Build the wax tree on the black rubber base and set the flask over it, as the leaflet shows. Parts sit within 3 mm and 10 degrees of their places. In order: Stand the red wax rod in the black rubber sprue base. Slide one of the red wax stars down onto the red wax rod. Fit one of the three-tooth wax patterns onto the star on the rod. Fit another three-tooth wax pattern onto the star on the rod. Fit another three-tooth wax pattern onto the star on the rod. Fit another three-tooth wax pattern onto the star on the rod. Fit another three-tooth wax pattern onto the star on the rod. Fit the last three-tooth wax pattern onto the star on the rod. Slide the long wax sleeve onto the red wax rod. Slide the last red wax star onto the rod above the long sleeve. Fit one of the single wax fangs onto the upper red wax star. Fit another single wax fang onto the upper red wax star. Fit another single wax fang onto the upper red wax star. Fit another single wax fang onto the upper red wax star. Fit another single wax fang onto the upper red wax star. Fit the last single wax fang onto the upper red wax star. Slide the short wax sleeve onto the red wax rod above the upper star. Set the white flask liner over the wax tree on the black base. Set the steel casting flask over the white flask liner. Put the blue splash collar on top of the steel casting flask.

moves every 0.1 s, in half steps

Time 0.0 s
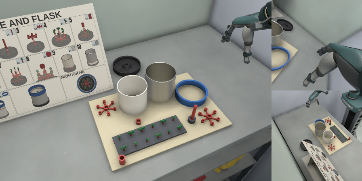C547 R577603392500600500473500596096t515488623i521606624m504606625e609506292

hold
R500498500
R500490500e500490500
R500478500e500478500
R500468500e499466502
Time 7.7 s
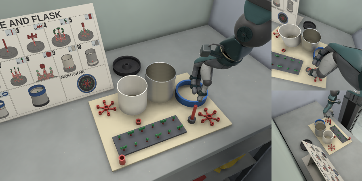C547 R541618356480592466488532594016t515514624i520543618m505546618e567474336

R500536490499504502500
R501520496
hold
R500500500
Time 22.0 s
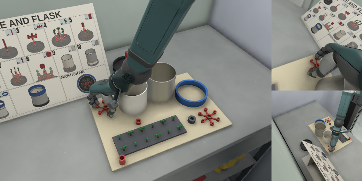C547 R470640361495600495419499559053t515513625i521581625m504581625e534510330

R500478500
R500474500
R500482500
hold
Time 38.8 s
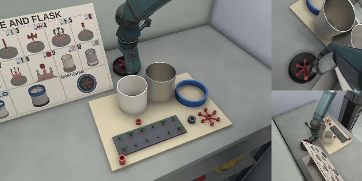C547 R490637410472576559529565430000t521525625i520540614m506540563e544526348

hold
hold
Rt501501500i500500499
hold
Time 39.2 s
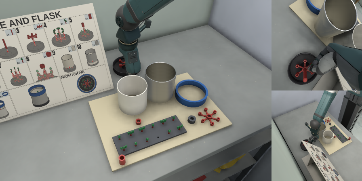C547 R490638410472576559529565430000t521525625i520540614m506540563e543527348

Ri500501500
hold
Rt502496500i500501501
Rt502495500
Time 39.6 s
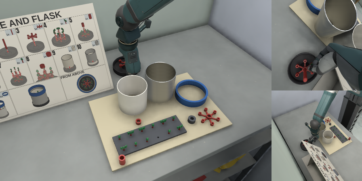C547 R490638410472576559529565430001t522524625i520541614m506540563e543527348

Rt501495500
Rt498496500
hold
Rt498499500
Rt498500500
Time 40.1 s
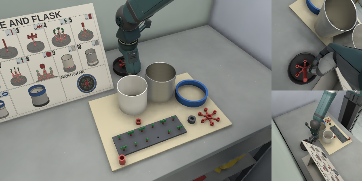C547 R490638410472576559529565430007t521519625i520541614m506540563e543527348

hold
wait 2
R503498497t500502500i500500502
R501496496500498500500
R501490496i500500501
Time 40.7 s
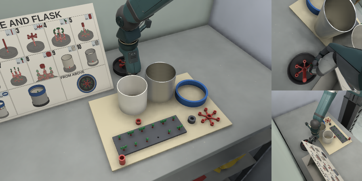C547 R490637409471576558530565430006t520520625i520541616m506540563e543526348

R503484497
R503472497
R504460495
R507446485498500499500
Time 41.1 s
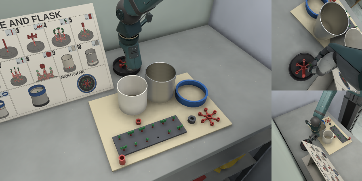C547 R490630408471576559530565430005t520520625i520541616m506540563e544520347

R516436471497498497500
R531428450495498496500
R544426433495496496500
R559438419497494497500
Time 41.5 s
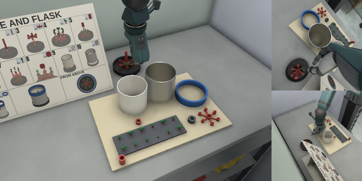C547 R497616397471577556533563430005t520520625i520541616m506540563e547501342

R569454409497490497500
R573478402498490499500
R574500397500490500500
R569516394500492500500
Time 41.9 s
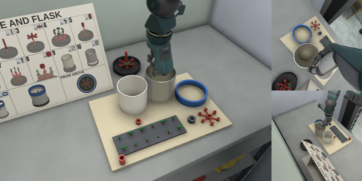C547 R512612376467577554538564433005t521520625i520541616m506540563e553482333

R563524391498494499500
R555536392498496499500
R552546395497496497500
R550556404
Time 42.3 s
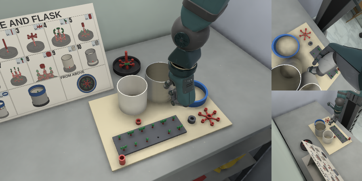C547 R524620353466578553540563433005t520520625i520541616m506540563e552478326

R546560416497498495500
R537562432
R528558450498500496500
R517548470
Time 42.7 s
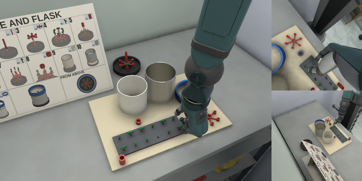C547 R531633340468580551542561432005t520520625i520541616m506540563e544486324

R509536486
R504520495
hold
hold
hold
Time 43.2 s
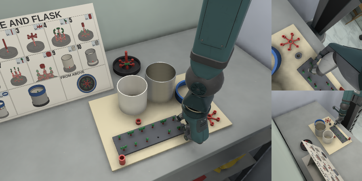C547 R531637339468580551542560432005t520520625i520541616m506540563e541490325

Ri500499498
hold
hold
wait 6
R500512500t500499501
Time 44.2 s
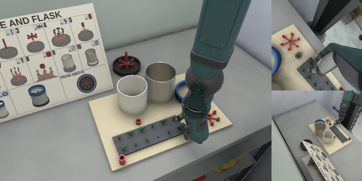C547 R531637339468580551542560432005t521520625i520540614m506540563e541490325

R500524500
R502526501t500498501
R502520501
Rt500499500
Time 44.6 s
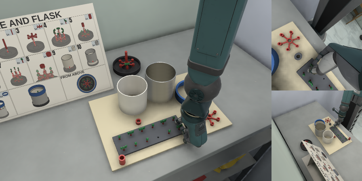C547 R531642339468580551542560432007t520518626i520540614m506540563e539494326

R500504500500500500500
hold
hold
Rt499506500
hold
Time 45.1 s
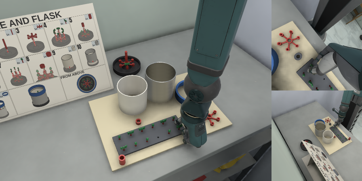C547 R531642339468580551542560432006t520519626i520540614m506540563e539495327

Rt500506500
Rt500506499
Rt501507499i500499500
Rt502507499i500499499
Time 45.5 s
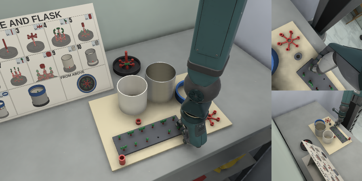C547 R531642339468580551542560432000t520526625i520540614m506540563e539495327

Ri500498499
Rt501506499i501497498
Rt501506499
hold
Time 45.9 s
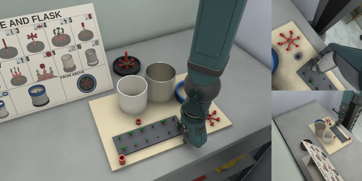C547 R531642339468580551542560432000t521527625i520540614m506540563e539495327

hold
hold
R500498500
R500496500
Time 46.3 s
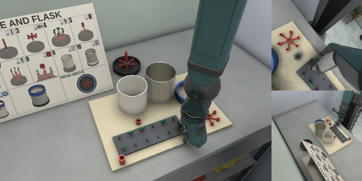C547 R531642339468580551542560432000t522527625i520540614m506540563e539495327

R500492500
R500488500
R500484500
R500480500
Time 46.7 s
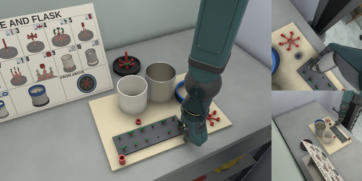C547 R531639339468580551542560432000t522527625i520540614m506540563e540492326

R500478500
R500484500
hold
hold
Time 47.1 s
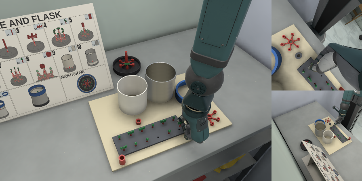C547 R531636339468580551542560432000t522527625i520540614m506540563e541489325

hold
R496484505500510500500
R488466511500524500500
R479458516500542500500
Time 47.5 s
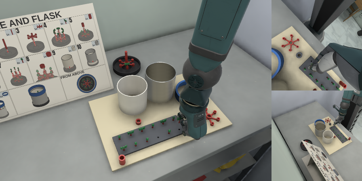C547 R530632341474580554534560428000t523527625i520540614m506540563e543487324

R470458524500558500500
R462460534498574499500
R457462540498586499500
R455462546500592500500
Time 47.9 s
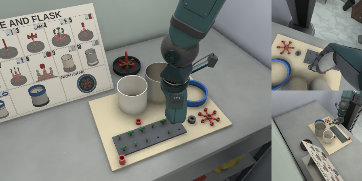C547 R523623348507580560491560421000t523527626i520540614m506540563e546482323

R458464548500594500500
R458468551500594500500
R460472555500594500500
R463474558500592500500
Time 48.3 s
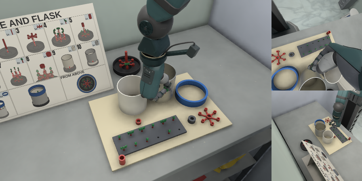C547 R516617359544580542443560444000t523527626i520540614m506540563e547484327

R467476559502594501500
R472478560502594501500
R475480562502594501500
R478484562500594500500
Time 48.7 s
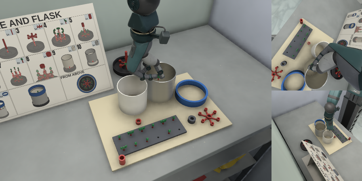C547 R511612370560580505421560493000t523527626i520540614m506540563e548488333

R481486562500592500500
R485490563502592501500
R488494562502594501500
R492496561502594501500
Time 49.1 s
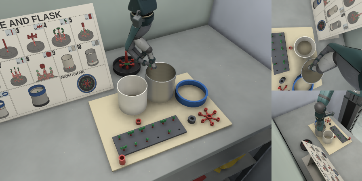C547 R507610382550580466434561545000t523527626i520540614m506540563e550494341

R494500557502594501500
R497506554502592501500
R499510551500594500500
R499514548500594500500
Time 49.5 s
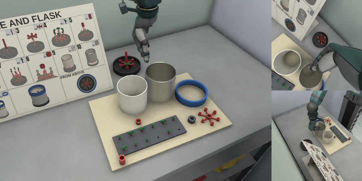C547 R506612392517580442478561576000t523527626i520540614m506540563e553499347

R500516547502594501500
R501520542502592501500
R500522541502594501500
R497526539502594501500
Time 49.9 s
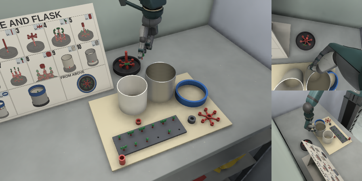C547 R504616401477580445531560574000t523527626i520540614m506540563e555504351

R495528537502594501500
R495530535502594501500
R492534532502594501500
R487538531500590503500
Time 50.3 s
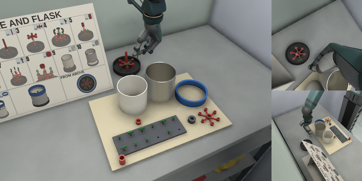C547 R501623410446580472570560539000t523527625i520540614m506540563e555510353

R484540529500586503500
R485540524500576503500
R488540521499562502500
R491538514500544500500
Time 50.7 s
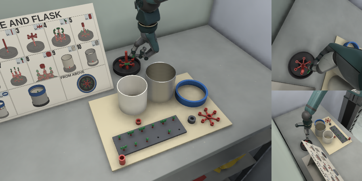C547 R499630415439579499579561503000t523527626i520540614m506540563e552520354

R494534508500526500500
R496520505502512501500
hold
hold
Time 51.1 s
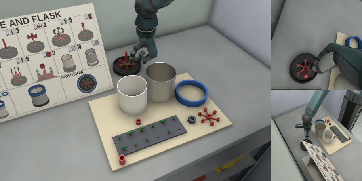C547 R498635417439579507579561493000t523527626i520540614m506540563e551525355

hold
R501504498
R501508498
R501510498500498500500
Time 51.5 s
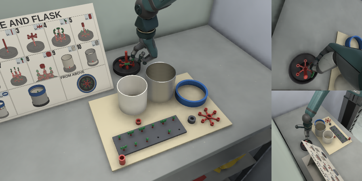C547 R498636417439579507579561494000t523527626i520540614m506540563e551525355

R500508500
R500510500
R500510500
hold
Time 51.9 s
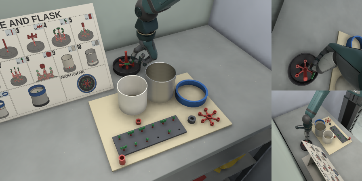C547 R498638417439579507579561494000t523527625i520540614m506540563e551527355

Rt497501499
hold
hold
Rt498504500
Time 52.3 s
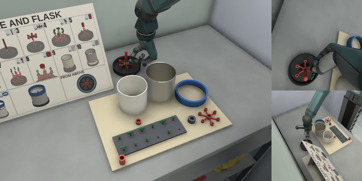C547 R498638417439579507579561494000t520526625i520539614m506540563e551527355

Rt499503500
Rt501502500
hold
hold
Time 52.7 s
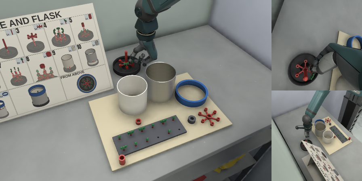C547 R498638417439579507579561494000t521525626i520539614m506540563e551527355

R500500497500512500500
R498500493500522500500
R496500489498532499500
R496500486498536499500
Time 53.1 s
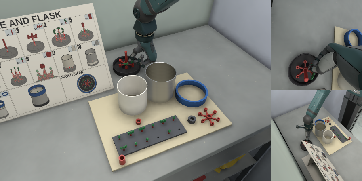C547 R497638415441579517576561480000t521525626i520539614m506540563e550526354

R493500486498536499500
R492500488498534499500
R493500489498528499500
R495500491498522499500
